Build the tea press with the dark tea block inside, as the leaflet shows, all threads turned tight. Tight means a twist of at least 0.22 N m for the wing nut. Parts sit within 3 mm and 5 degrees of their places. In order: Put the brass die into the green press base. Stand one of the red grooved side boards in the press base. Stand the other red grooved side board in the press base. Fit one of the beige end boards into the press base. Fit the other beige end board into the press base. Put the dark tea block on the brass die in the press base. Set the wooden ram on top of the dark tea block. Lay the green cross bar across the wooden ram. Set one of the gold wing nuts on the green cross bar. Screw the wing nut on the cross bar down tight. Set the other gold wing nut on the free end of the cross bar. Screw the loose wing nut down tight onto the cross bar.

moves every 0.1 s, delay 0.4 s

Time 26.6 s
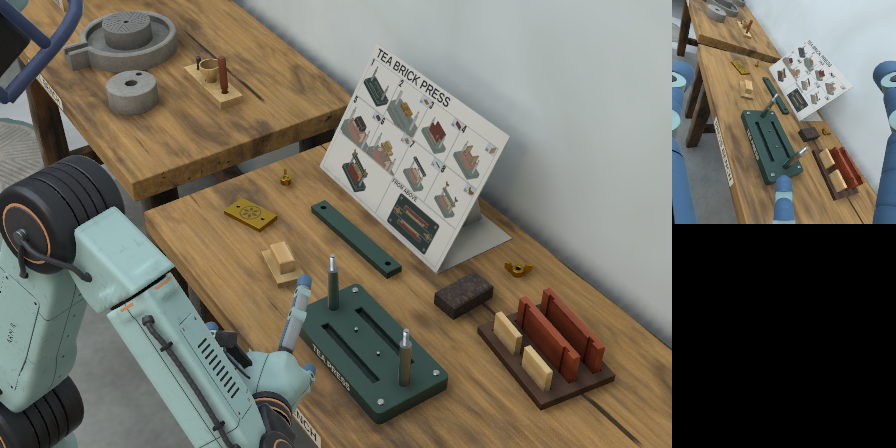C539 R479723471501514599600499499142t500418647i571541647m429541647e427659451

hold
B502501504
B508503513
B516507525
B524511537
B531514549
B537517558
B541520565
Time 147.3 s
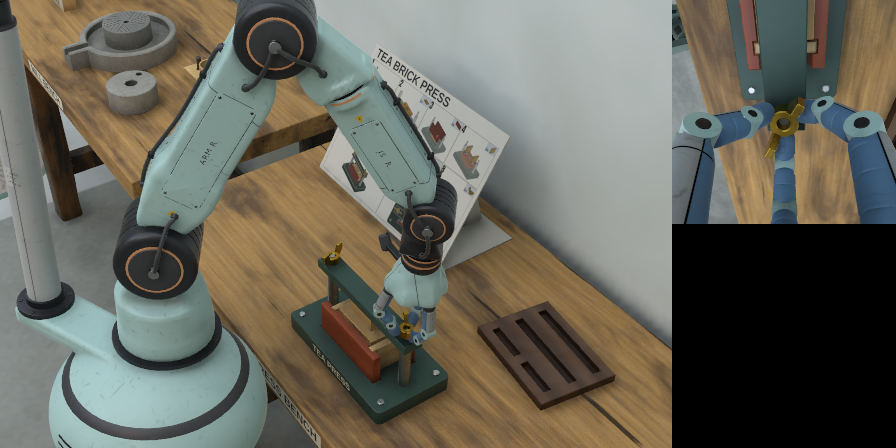C539 R527775522493599507598508481017t500483646i516507645m487508644e481642521

R500500501500503500500t501517491i483487489m511490493
R500498501500505501500t500503499i497497499m502498499
R501497501500504501500t500498500i501501500m499501500
R502497502t500497500i503501500m497501500
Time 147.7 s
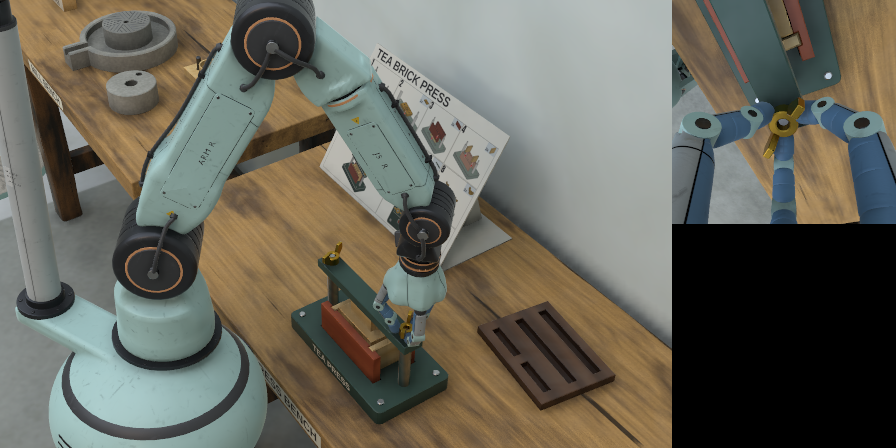C539 R527775522494600508594508468017t500483646i516507645m487507644e481642520

R505498502499500499500t500493499i507504500m494503500
R509498501498500498500t500479499i518511500m481511500
R512499501498500498500t500465498i526516501m472517501
R512499502497500498500t500471499i524515501m474515501
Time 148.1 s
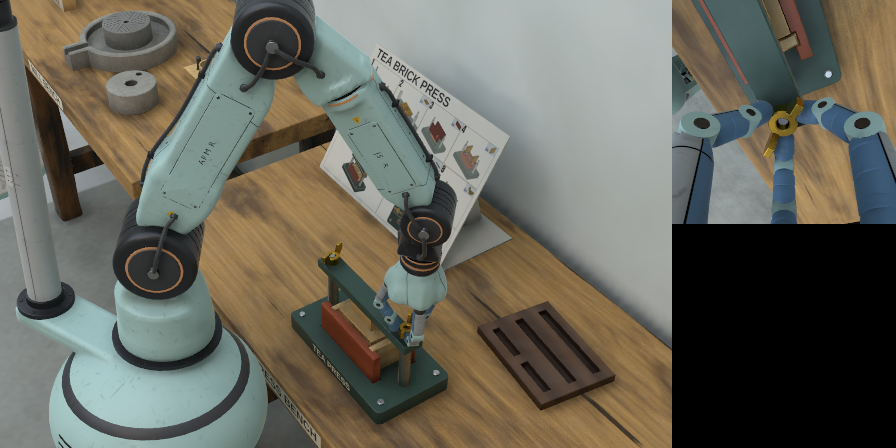C539 R528774522493599508592509463022t500479647i517508646m485509645e480642520

R513499502497500497500t500486500
R515499503497500497500t500498501m493504500
R516500503497500498500
R518500501498500498500
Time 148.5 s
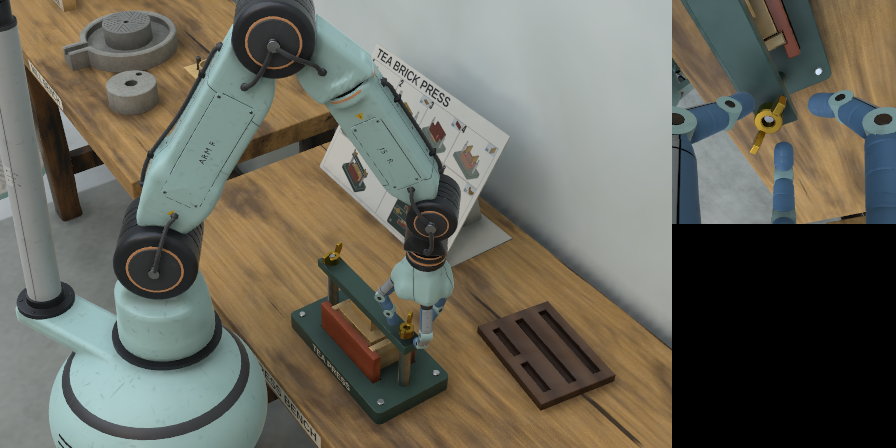C539 R532773522496600505593506463072t500452646i537520647m463521646e481642522

R519500497
R518500492
R515500486
R510500482t500503500
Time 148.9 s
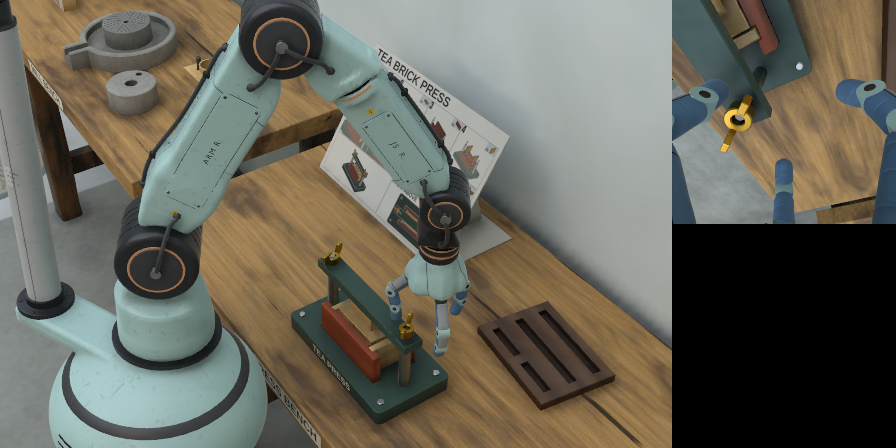C539 R539773523499600501593501463093t500445647i547527647m453527647e484644523

R502500480t500504500
R494500480
R487500484t500503500
R482501490
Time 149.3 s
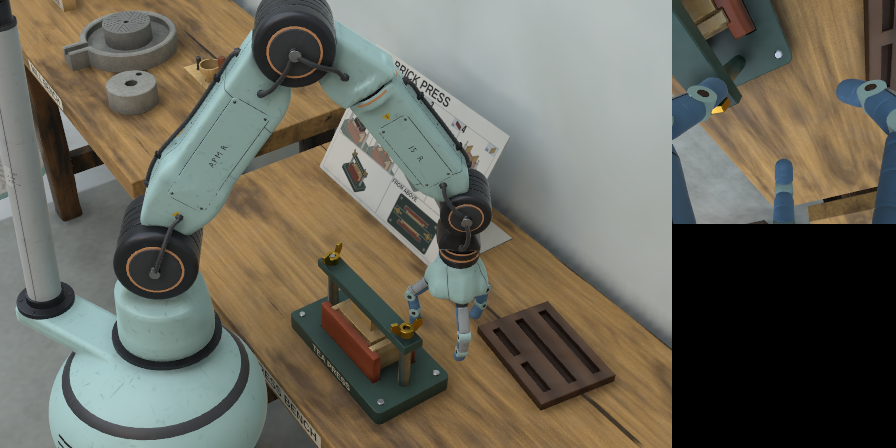C539 R545773519500600501593501463095t500443647i547527647m453527647e488646520

R479501498
R480500505t500498500
R483500512t500497500
R489500517t500496500
